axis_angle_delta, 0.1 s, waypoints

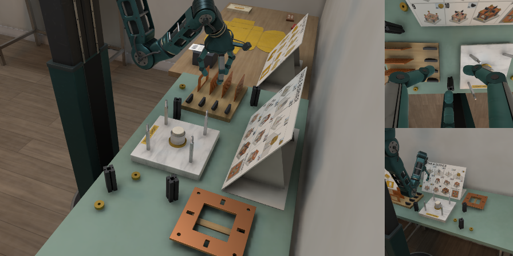R 406 38 225, 3 1 -100, -54 -84 -2, 64, tips 0 -40 152, 35 20 153, -35 20 153. Base. Camera 626 -935 768, -23 75 -62, 94 33 5

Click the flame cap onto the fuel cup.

position: 3.9 9.5 3.1; rotation: 0.11 -0.16 0.98 19.9; thumb: 0.0 0.0 0.0; index: 0.0 0.0 0.0; middle: -0.1 0.0 0.0
base: 0.0 0.0 0.0
